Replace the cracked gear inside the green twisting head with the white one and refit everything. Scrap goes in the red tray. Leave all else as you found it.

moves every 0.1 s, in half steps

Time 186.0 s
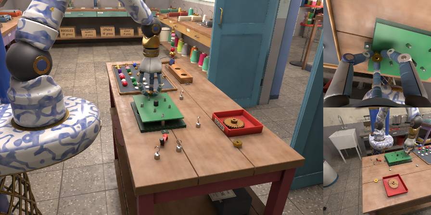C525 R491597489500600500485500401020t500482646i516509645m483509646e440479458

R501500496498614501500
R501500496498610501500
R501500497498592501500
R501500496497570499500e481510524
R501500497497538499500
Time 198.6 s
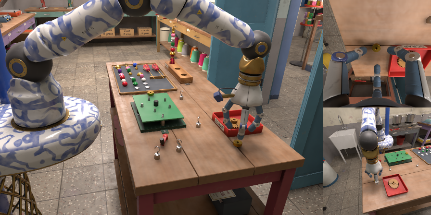C525 R561596416500600500525500597055t500465647i531518647m469518647e485505412

R495524498t500508500i492495500m507496500
R494534496t500512500i489494500m510494500
R497536497t500512500i490494500m510494500
R499534498t500505500i495497499m504497500
R500528500t500503500i496498499m504497500
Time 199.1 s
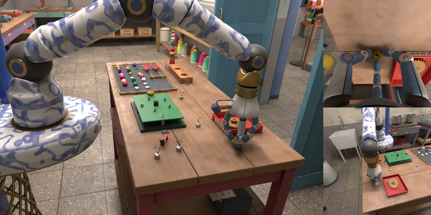C525 R560605416500600500525500597029t500478647i519511647m479512647e486508411

R500518500t500504499i494496498m505497498
R500510500t500501500i499499500m502499500
Rt500504498i495497498m505497498
Rt500509496i490494495m511494495
Rt500512494i486492492m515491492
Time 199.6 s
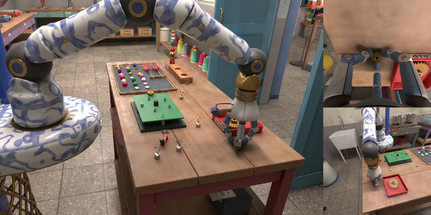C525 R560607416500600500525500597022t500481646i516509646m483510646e487509411

Rt500510495i487493493m513492493
Rt500511495i486492492m515491492
Rt500512495i485491492m516490491
R497496499t500513495m517490491
R498476501t500513494i484491491
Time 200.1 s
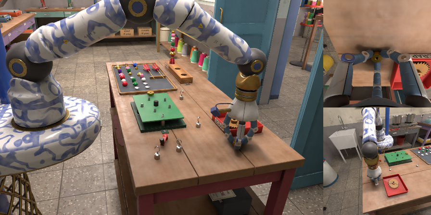C525 R560607416500600500525500597021t500481646i515509645m483510646e487509411

R496450501500496500500
R484424508500472500500
R467414515500444500500
R443426526500416500500
R422452537500398500500
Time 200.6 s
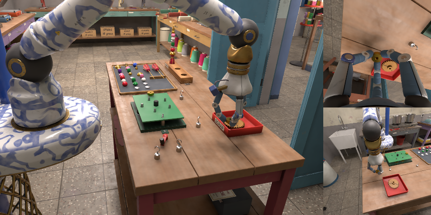C525 R553589419500600500487500599021t500481646i515509645m484510646e478496410

R409476542500392500500
R406490545500390500500
R404498546500390500500m516489491
R403500544500390500500
R403500544501390502500
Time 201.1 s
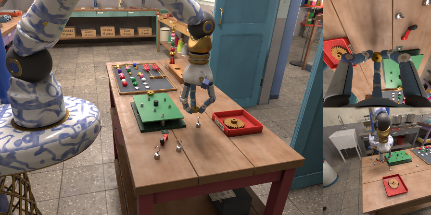C525 R525586432501600499405501531021t500481646i515509645m483509646e462481407

R404500546501392502500
R404506546500392500500
R408514540500398500500e471484483
R434524529501428502500e497502472
R465532516503462501500e518516473
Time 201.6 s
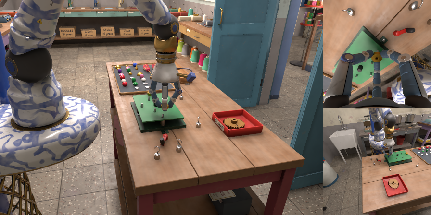C525 R504590442501600499413500450021t500481646i515509645m483509646e453476404

R486524509503484501500
R495508504501496502500
hold
hold
hold
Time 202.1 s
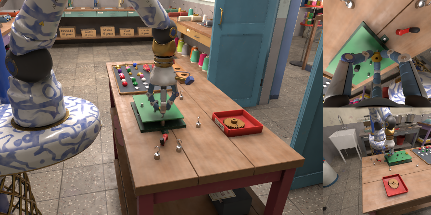C525 R503593442500600500415500447021t500481646i515509645m483509646e456477402

R501502497500490500500t500518491i479489487m522486486e505508484
R501506496502480499500t500519490i478488486m523485484e511516471
R499510496502484499500
R497512499500494500500e514514485
R498514501e516514484
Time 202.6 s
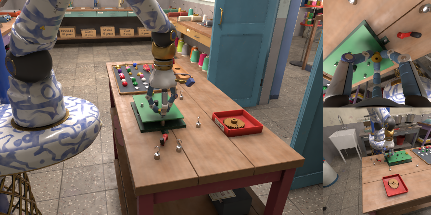C525 R503595442500600500421500439020t500482645i514509645m483509645e458480398

R501512497500506500500e511512490
R502512499501528502500
R502512499501554502500
R502512499499582503500i481488488
R499512498499604503500
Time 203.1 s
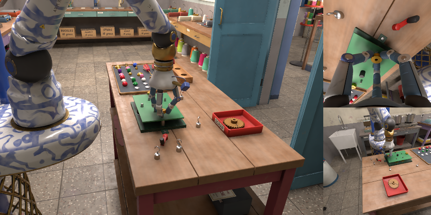C525 R503595442500600500402500481020t500482645i513508643m482509645e458480400

R499510498499614503500
R500508500499618503500
R501502502498616501500
R501498502500614500500
R500498500501616502500
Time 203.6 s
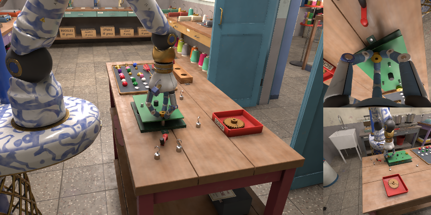C525 R503597442500600500437500578020t500481645i515508644m484510645e455476410

R502498499499616503500
R502498499499614503500
R501498497498614501500
R501498497498614501500i478490488m522483485
R501498497499614503500
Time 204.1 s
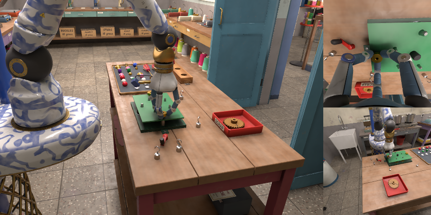C525 R503597442500600500538500592020t500482645i515508645m484510645e453474418

R501498497501614502500
R501500497498614501500
R499500496498614501500i477489486
R499500496499616503500
R501500496501616502500
